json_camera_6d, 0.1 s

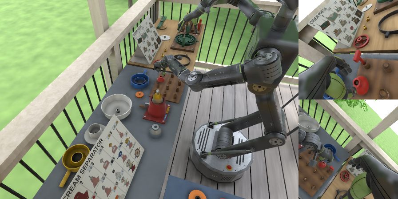R 259 -454 1231, 2 70 71, -99 -9 11, 96, tips 15 -12 123, 21 106 124, 4 106 125, -13 107 122, -28 104 102. L 89 -204 1402, -2 65 76, 44 69 -58, 38, tips 15 -20 124, 24 -73 125, 6 -73 126, -10 -40 66, -22 -39 59. Base. Camera 964, -1 -69 -72
{"right": {"position": [0.259, -0.454, 1.231], "rotation": [-0.139, 0.709, -0.692, -0.990, -0.088, 0.108], "gripper": 0.096, "thumb": [0.015, -0.012, 0.123], "index": [0.021, 0.106, 0.124], "middle": [0.004, 0.106, 0.125], "ring": [-0.013, 0.107, 0.122], "little": [-0.028, 0.104, 0.102]}, "left": {"position": [0.089, -0.204, 1.402], "rotation": [0.898, -0.320, 0.302, 0.439, 0.689, -0.577], "gripper": 0.038, "thumb": [0.015, -0.020, 0.124], "index": [0.024, -0.073, 0.125], "middle": [0.006, -0.073, 0.126], "ring": [-0.010, -0.040, 0.066], "little": [-0.022, -0.039, 0.059]}, "base": [0.000, 0.000, 0.000]}

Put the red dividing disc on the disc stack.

{"right": {"position": [0.259, -0.453, 1.230], "rotation": [-0.138, 0.710, -0.691, -0.990, -0.087, 0.108], "gripper": 0.096, "thumb": [0.015, -0.012, 0.123], "index": [0.021, 0.106, 0.124], "middle": [0.004, 0.106, 0.125], "ring": [-0.013, 0.107, 0.122], "little": [-0.028, 0.104, 0.102]}, "left": {"position": [0.088, -0.202, 1.403], "rotation": [0.898, -0.319, 0.304, 0.440, 0.693, -0.571], "gripper": 0.038, "thumb": [0.015, -0.020, 0.125], "index": [0.024, -0.073, 0.125], "middle": [0.006, -0.073, 0.126], "ring": [-0.010, -0.040, 0.066], "little": [-0.021, -0.039, 0.060]}, "base": [0.000, 0.000, 0.000]}
